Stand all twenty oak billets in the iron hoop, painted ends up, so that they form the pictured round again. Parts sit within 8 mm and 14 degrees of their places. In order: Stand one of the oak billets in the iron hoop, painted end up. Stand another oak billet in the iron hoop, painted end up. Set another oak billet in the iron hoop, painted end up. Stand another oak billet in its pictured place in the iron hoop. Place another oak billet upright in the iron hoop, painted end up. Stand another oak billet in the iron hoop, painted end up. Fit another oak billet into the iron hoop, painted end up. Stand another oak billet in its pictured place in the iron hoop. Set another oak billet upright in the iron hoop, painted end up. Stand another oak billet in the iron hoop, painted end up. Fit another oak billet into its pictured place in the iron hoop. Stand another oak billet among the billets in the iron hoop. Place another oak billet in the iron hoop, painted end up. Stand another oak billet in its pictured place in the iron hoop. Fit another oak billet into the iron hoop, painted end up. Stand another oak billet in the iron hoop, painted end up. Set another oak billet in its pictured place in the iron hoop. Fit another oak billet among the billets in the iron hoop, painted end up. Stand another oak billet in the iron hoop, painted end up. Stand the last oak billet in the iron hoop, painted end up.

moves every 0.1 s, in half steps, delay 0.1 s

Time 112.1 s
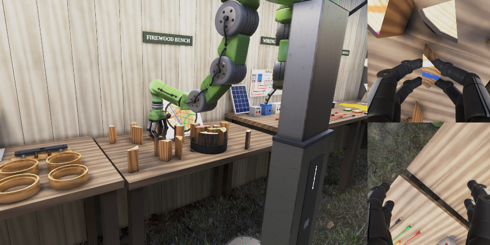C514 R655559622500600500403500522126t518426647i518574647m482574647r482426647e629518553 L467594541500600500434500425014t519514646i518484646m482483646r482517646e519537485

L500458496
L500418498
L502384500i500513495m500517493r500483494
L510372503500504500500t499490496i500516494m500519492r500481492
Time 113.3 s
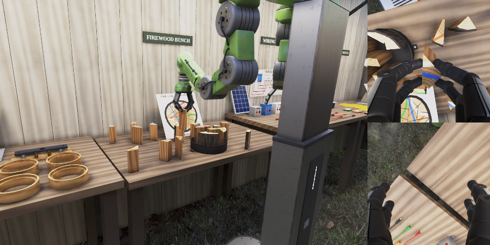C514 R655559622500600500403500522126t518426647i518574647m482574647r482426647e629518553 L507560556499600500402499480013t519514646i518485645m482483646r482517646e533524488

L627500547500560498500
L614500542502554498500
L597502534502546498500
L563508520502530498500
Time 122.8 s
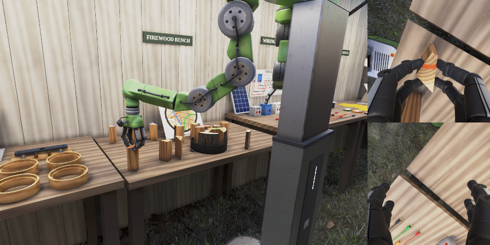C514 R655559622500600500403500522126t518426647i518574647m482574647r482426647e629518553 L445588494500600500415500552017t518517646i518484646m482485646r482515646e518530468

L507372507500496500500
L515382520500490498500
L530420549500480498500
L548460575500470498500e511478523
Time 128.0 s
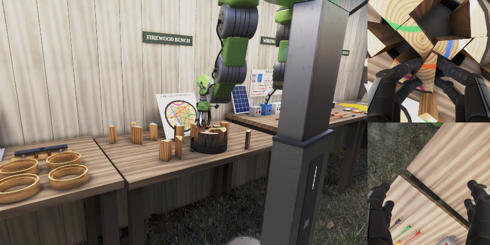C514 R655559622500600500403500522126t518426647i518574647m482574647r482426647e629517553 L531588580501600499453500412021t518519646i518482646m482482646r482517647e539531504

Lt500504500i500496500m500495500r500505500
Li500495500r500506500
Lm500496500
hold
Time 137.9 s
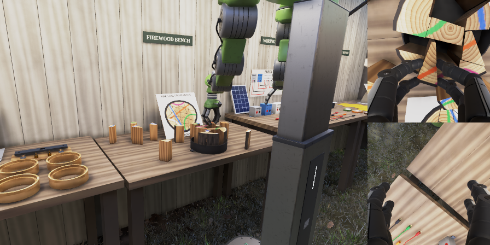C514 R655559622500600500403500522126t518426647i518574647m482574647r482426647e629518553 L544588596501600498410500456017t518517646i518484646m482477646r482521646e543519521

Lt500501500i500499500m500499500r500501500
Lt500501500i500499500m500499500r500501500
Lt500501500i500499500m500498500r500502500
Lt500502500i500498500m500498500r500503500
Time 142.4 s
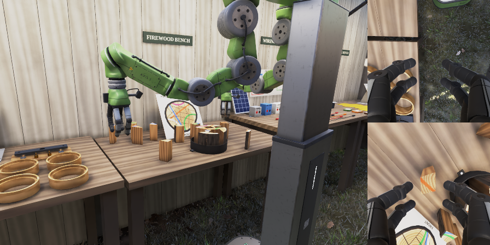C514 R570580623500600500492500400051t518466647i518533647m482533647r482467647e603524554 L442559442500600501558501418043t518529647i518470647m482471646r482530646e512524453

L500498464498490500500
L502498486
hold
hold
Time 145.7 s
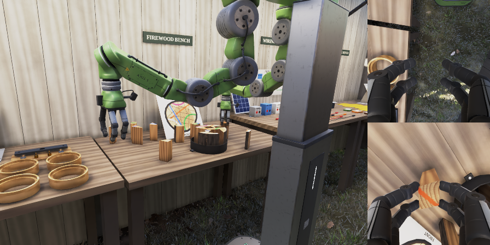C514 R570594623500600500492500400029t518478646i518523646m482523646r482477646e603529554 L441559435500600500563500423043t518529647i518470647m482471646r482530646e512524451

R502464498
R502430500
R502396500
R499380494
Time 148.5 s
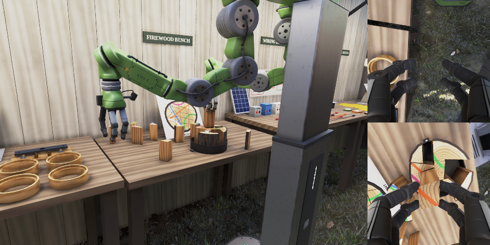C514 R539564585500600499522499402029t518478646i518523646m482523646r482477646e598520540 L441559435500600500563500423043t518529647i518470647m482471646r482530646e512524451

hold
R504504500
R504508500
R504510500
R502510500
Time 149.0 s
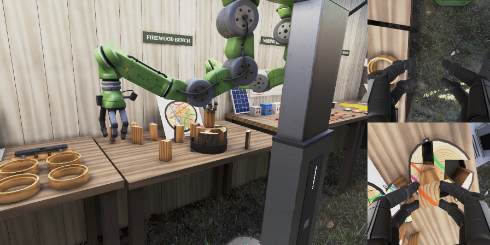C514 R539566585500600499522499402029t518478646i518523646m482523646r482477646e598521539 L441559435500600500563500423043t518529647i518470647m482471646r482530646e512524451

R502508500
hold
hold
R504506500
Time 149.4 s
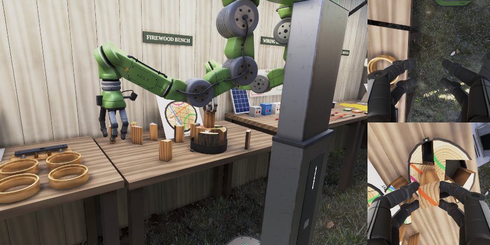C514 R539567585500600499522499402029t518478646i518523646m482523646r482477646e598522539 L441559435500600500563500423043t518529647i518470647m482471646r482530646e512524451

R504518500
R502534500
R502546500502500500500
R504550500
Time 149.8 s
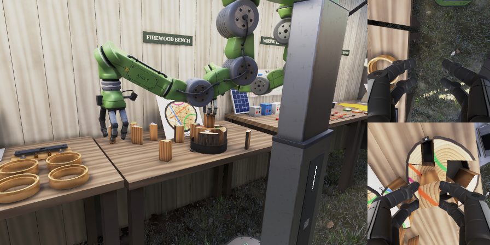C514 R539575585501600500522499402029t518478646i518523646m482523646r482477646e599526539 L441559435500600500563500423043t518529647i518470647m482471646r482530646e512524451

R504548500
R502540502
R502532502
R504528500500498500500
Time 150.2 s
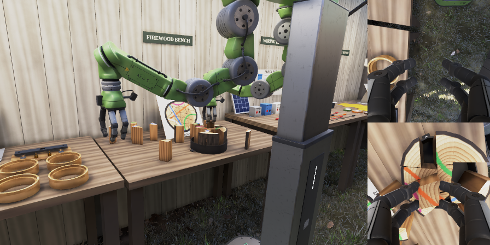C514 R539584586501600500522500402029t518478646i518523646m482523646r482477646e599529538 L441559435500600500563500423043t518529647i518470647m482471646r482530646e512524451

R504524500
R504516500500498502500
R502506500
R502502500
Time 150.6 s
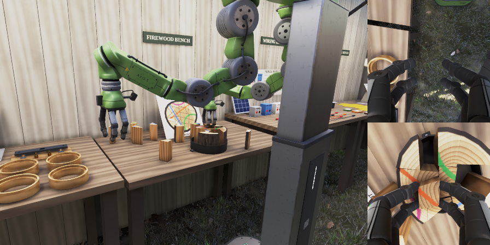C514 R539588586500600500523500403029t518478646i518523646m482523646r482477646e600531538 L441559435500600500563500423043t518529647i518470647m482471646r482530646e512524451

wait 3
Rt500507498i500489497m500489497r500511497
R504498500t500501500i500499500m500499500r500501500
Rt500499500i500501500m500501500r500499500
Rt500499500i500502500m500501500r500499500
Rt500498500i500502500m500502500r500498500
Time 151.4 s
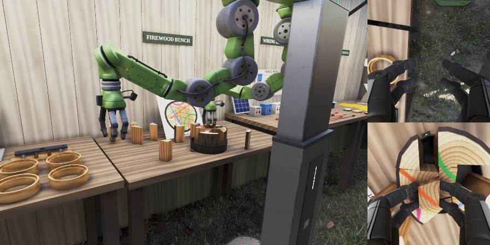C514 R539588586500600500523500403033t518476647i518525647m482525647r482475647e600531538 L441559435500600500563500423043t518529647i518470647m482471646r482530646e512524451

Rt500497500i500502500m500502500r500498500
Rt500496500i500503500m500503500r500497500
Rr500497500
Rt500498500
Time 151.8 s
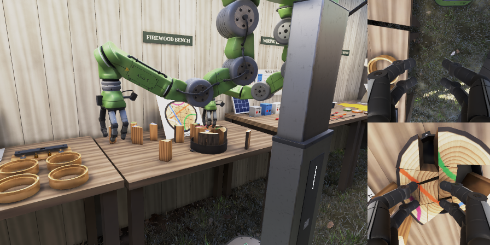C514 R539588586500600500523500403039t518473647i518527647m482528647r482473647e600531538 L441559435500600500563500423043t518529647i518470647m482471646r482530646e512524451

hold
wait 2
R502482500t500501500i500498500m500498500r500502500
R498466496t500505499i500492498m500492498r500508498
R486462484500498500500t500502500i500498500m500498500r500502500
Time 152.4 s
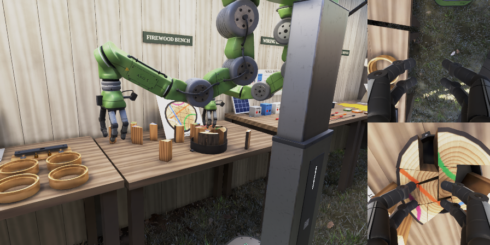C514 R539586586500600500523500403040t518472647i518528647m482528647r482472647e600530538 L441559435500600500563500423043t518529647i518470647m482471646r482530646e512524451

R472466467500496500500t500504499i500495499m500495499r500505499
R451480446500494500500t500509498i500488497m500488497r500512497
R431494428500494500500t500502500i500498500m500497500r500503500
R419500417500494500500t500498501i500504501m500504501r500497501
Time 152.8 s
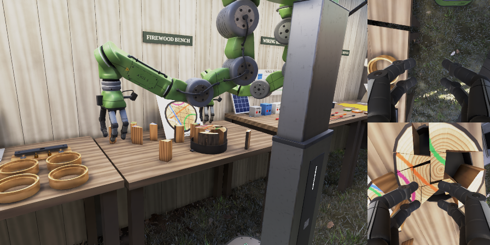C514 R530580576500600500526500404023t518479645i518518645m482518645r482481645e595528537 L442559435500600500563500423043t518529647i518470647m482471646r482530646e512524451

R417500412500494500500 L502498500
R414498410r500495501
R414498410498498502500
R414498410
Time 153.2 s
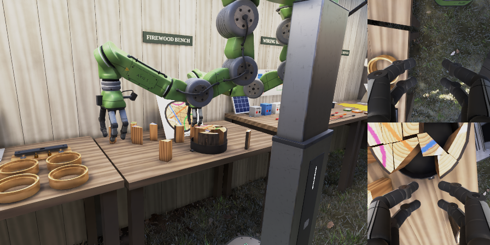C514 R511580557501600501530500405033t518476646i518524646m482524646r482476646e582527534 L441559435500600500563500423043t518529647i518470647m482471646r482530646e512524451

R414500410
R414498410
R417500412500504502500
R428510422
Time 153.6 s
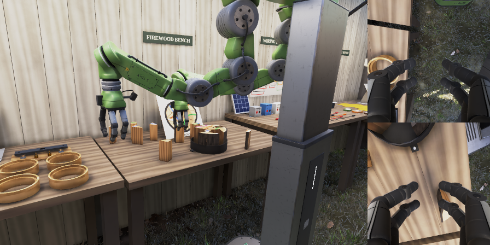C514 R492581537501600501530500405033t518476646i518525646m482525646r482476646e566521528 L441559435500600500563500423043t518529647i518470647m482471646r482530646e512524451

R442518437498504502500
R463520460
R484516482499502504500
R498510496
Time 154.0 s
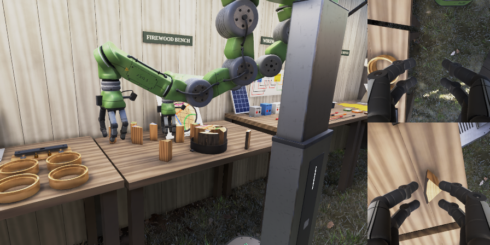C514 R480585525501600500527500404033t518476646i518525646m482525646r482475646e557517524 L441559435500600500563500423043t518529647i518470647m482471646r482530646e512524451

R502502500
hold
hold
R502510500
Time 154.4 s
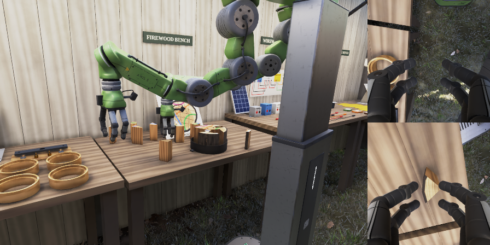C514 R480585525500600500527500404033t518475646i518525646m482525646r482475646e557517524 L441559435500600500563500423043t518529647i518470647m482471646r482530646e512524451

R500520500
R500528500
R502530500
R504526500
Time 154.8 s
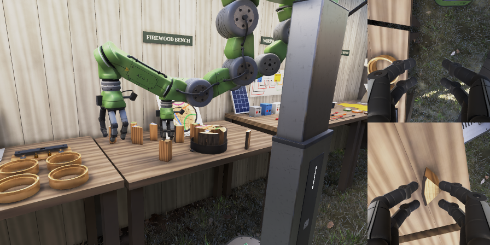C514 R479591525500600500527500404033t518475646i518525646m482525646r482475646e556518524 L441559435500600500563500423043t518529647i518470647m482471646r482530646e512524451

R504518500t500503500i500498500m500498500r500502500
R504508500t500505500i500496500m500496500r500504500
Rm500496500r500504500
Rt500505500i500496500m500496500r500504500
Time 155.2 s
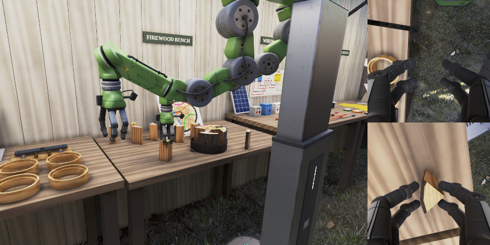C514 R480594525500600500527500404028t518479646i518523646m482523646r482478646e556518524 L441559435500600500563500423043t518529647i518470647m482471646r482530646e512524451

Rt500505500i500496500m500496500r500504500
Rt500505500i500496500m500496500r500504500
Rt500499500i500496500m500501500r500505500
Rt500501500i500499500m500498500r500502500
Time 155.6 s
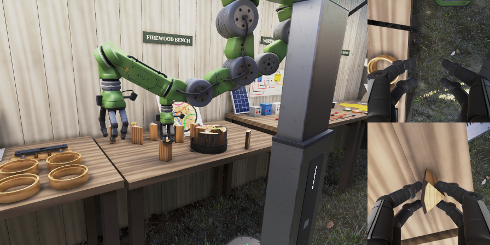C514 R479594525500600500527500404020t518483647i518519646m482520647r482481647e556518524 L441559435500600500563500423043t518529647i518470647m482471646r482530646e512524451

Rt500507497i500492497m500490496r500509496
Rt500513495i500484494m500482494r500516493
Rt500511496i500485494m500484494r500515494
hold
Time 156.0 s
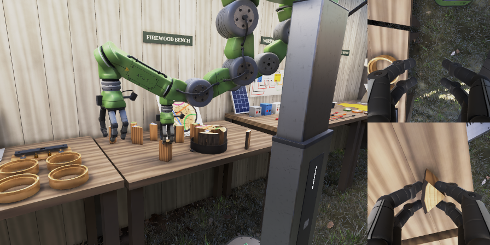C514 R480594525500600500527500404017t519485646i518517646m482519646r482483646e556518524 L441559435500600500563500423043t518529647i518470647m482471646r482530646e512524451

hold
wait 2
R502496502
hold
hold
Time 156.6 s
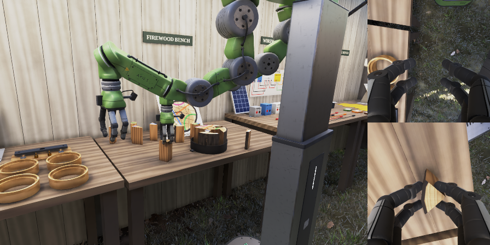C514 R479594525500600500527500404017t519485646i518517646m482519646r482483646e556518525 L441559435500600500563500423043t518529647i518470647m482471646r482530646e512524451

hold
R504480500
R504456500
R502418500
R504386500t500510496r500515495
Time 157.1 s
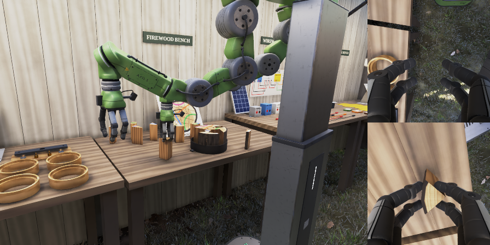C514 R480588525500600500527500404017t519485646i518517646m482519646r482483646e557517525 L441559435500600500563500423043t518529647i518470647m482471646r482530646e512524451

R506372503500496500500t500512495i500483493m500482493r500517493
R513382510500488498500t500513494i500481492m500480492r500519492
R526418527500472498500t500514494i500480492m500479492r500520492
R537458542500456498500
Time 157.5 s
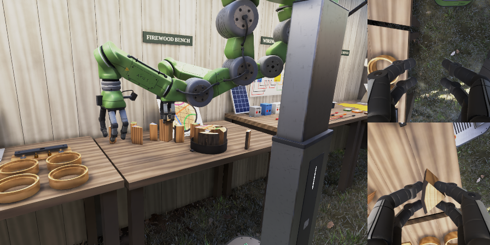C514 R481562527499600500534500406016t519485646i518517646m482518646r482483646e559511526 L441559435500600500563500423043t518529647i518470647m482471646r482530646e512524451

R547486553502444498500
R554496560502438498500
R556498562500438498500
R556498560500438498500
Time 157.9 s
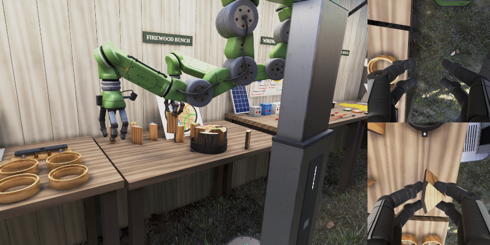C514 R491559539500600500569500428016t519485646i518517646m482518646r482483646e568512531 L441559435500600500563500423043t518529647i518470647m482471646r482530646e512524451

R554500560500438500500
R554500560500438500500
R554498560502440498500
R554498560502440498500
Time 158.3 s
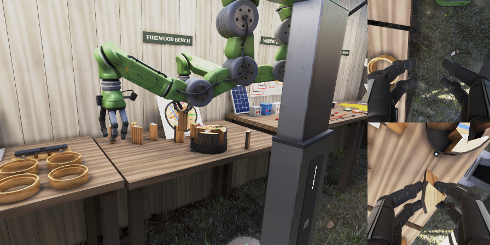C514 R503560552499600500594500467016t519485646i518517646m482518646r482483646e578512535 L441559435500600500563500423043t518529647i518470647m482471646r482530646e512524451

R554498560500440500500
R553498558500442500500
R547500553502448500500
R540502543502456498500
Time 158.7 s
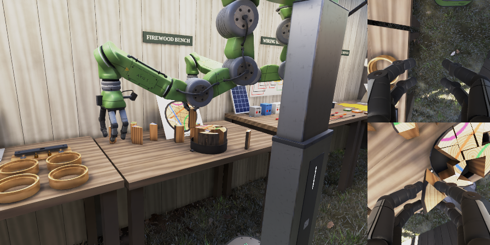C514 R514559565499600500599501511016t519485646i518517646m482518646r482483646e585511537 L441559435500600500563500423043t518529647i518470647m482471646r482530646e512524451

R528508529500472498500e513490506
R514514514500486500500
R507510505
hold
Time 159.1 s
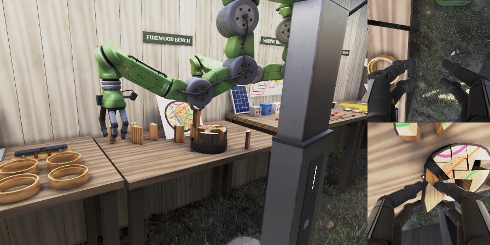C514 R518562570500600500596500529016t519485646i518517646m482518646r482483646e588510538 L441559435500600500563500423043t518529647i518470647m482471646r482530646e512524451

hold
hold
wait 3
R504500498
hold
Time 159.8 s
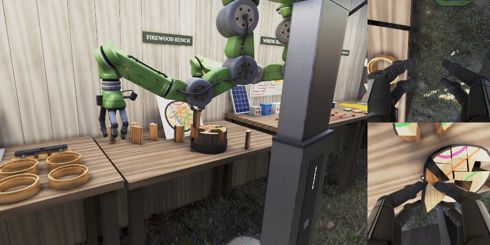C514 R518562570500600500596500529016t519485646i518517646m482518646r482483646e588510538 L441559435500600500563500423043t518529647i518470647m482471646r482530646e512524451

R502498500
hold
R502500500500498500500
R502506500500496498500
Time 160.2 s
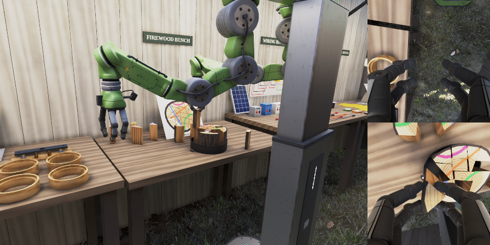C514 R518562570500600500596500529016t519485646i518517646m482518646r482483646e588510538 L441559435500600500563500423043t518529647i518470647m482471646r482530646e512524451

R500516500500494496500
R500532500
R500546500
R502556500
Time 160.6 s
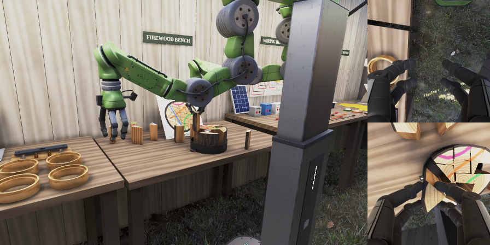C514 R518570570502600500595498532016t519485646i518517646m482518646r482483646e586513538 L441559435500600500563500423043t518529647i518470647m482471646r482530646e512524451

R504560500
R504556500
R502546500
R502540500
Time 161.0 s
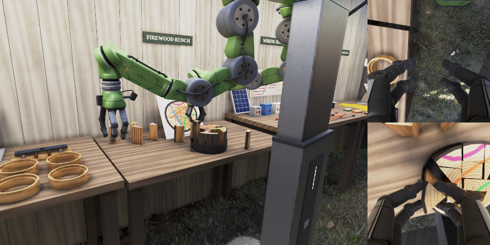C514 R518582570502600500595498532016t519485646i518517646m482518646r482483646e587518538 L441559435500600500563500423043t518529647i518470647m482471646r482530646e512524451

R502540498
R500536500
R500532500
R502524500
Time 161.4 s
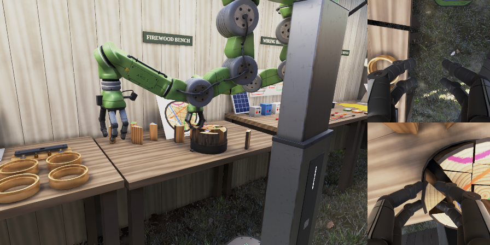C514 R517591570502600500595498532016t519485646i518517646m482518646r482483646e586521539 L441559435500600500563500423043t518529647i518470647m482471646r482530646e512524451

R502516500t500510496i500485494m500484494r500515495
R502506500t500503499i500495499m500494499r500505499
Rt500499500i500501500m500501500r500499500
Rt500499500i500501500m500501500
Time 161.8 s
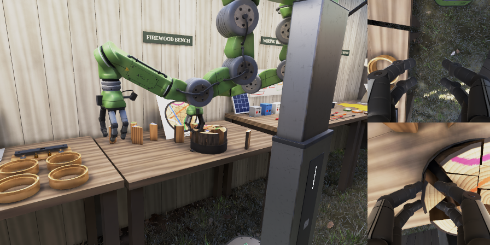C514 R517593570502600500595498532019t519483646i518518646m482520647r482481647e586522539 L441559435500600500563500423043t518529647i518470647m482471646r482530646e512524451

Rt500499500i500502500m500502500r500499500
Rt500498500i500502500m500502500r500498500
Rt500494500i500505500m500505500r500495500
Rt500494500i500506500m500505500r500495500
Ri500504500
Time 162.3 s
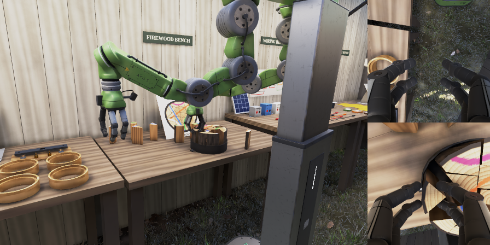C514 R517593570502600500595498532029t519478646i518523646m482524647r482477646e586522538 L441559435500600500563500423043t518529647i518470647m482471646r482530646e512524451

Rt500498500i500501500m500501500
Rm500499500
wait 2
R502486500 L505498491500498500500
R502472500 L511498476500494500500
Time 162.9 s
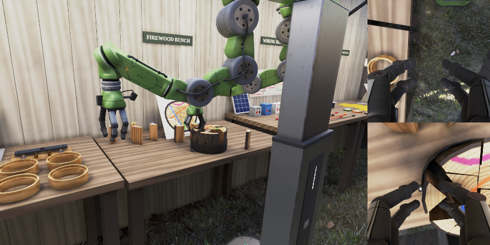C514 R517592570502600500595498532032t519476646i518524646m482525647r482476647e586522538 L442559434500600500564500423043t518529647i518470647m482471646r482530646e512524451

R504458498 L520498447500484500500
R504450498 L528498420500476502500
R504456500 L533496409500474502500
R502466500 L534498413500476500500
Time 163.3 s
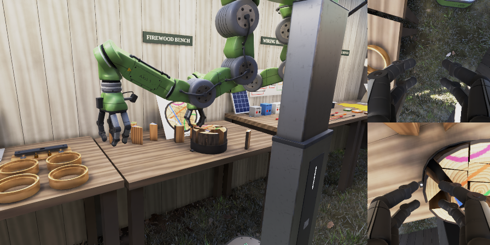C514 R517582570502600500595498532032t519476646i518524646m482525647r482476647e587519538 L447559419499600501575501434043t518529647i518470647m482471646r482530646e514524446

R502482500 L525498439498482500500
L512498468498490500500
L507498489
Le509458505
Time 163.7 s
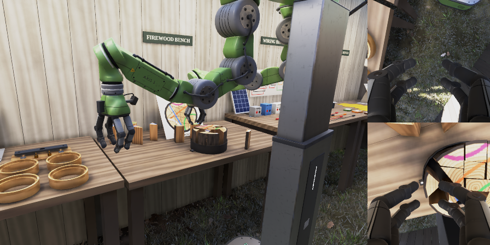C514 R517580570502600500595498532032t519476646i518524646m482525647r482476647e586518538 L450559410499600500581501441043t518529647i518470647m482471646r482530646e514524443

Le509458505
Le509458505
hold
hold
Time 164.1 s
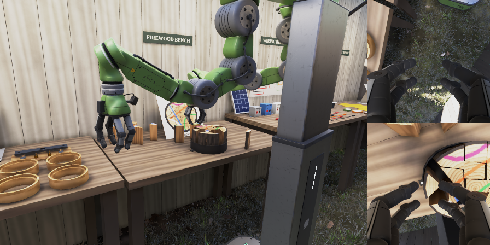C514 R517580570502600500595498532032t519476646i518524646m482525647r482476647e586518538 L450559410500600500580500441043t518529647i518470647m482471646r482530646e514524443

L502498500 B500500499
B501504493
B504510482
B507516468
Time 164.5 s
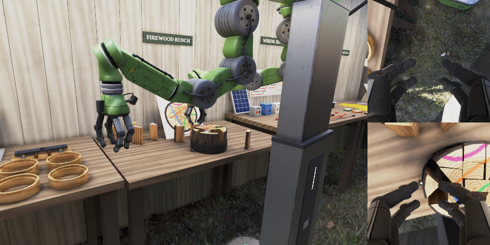C514 R518580571502600500596498529032t519476646i518524646m482525647r482476647e586518538 L447559413499600500579501439043t518529647i518470647m482471646r482530646e511524445

B510522456
B512528446
B514533438
B515535432
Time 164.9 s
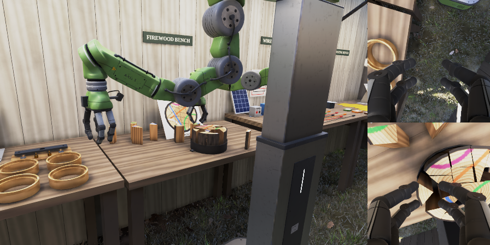C514 R521580578502600500599498514032t519476646i518524646m482525647r482476647e584518535 L426559434499600500568501427043t518529647i518470647m482471646r482530646e495524454

B517537427
B517537426
B517537426
B516535430
